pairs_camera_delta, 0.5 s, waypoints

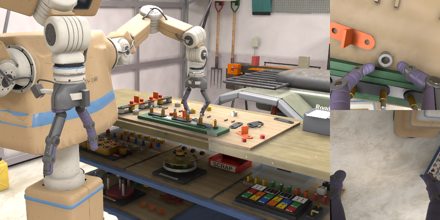R -182 89 814, -1 97 24, 41 -21 89, 126, tips 0 -74 146, 0 74 147. L 126 5 1701, 0 97 24, 91 10 -40, 36, tips 0 28 146, 0 -25 146. Base. Camera 469, 1 -97 -24

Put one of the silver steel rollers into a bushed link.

R: position x=+0 y=+0 z=+0 | L: position x=-1 y=+28 z=+6 grip=-8 thumb thumb_x=+0 thumb_y=-7 thumb_z=+1 index index_x=+0 index_y=+3 index_z=+1 | base forward=+0 left=+0 turn_left=+0.0
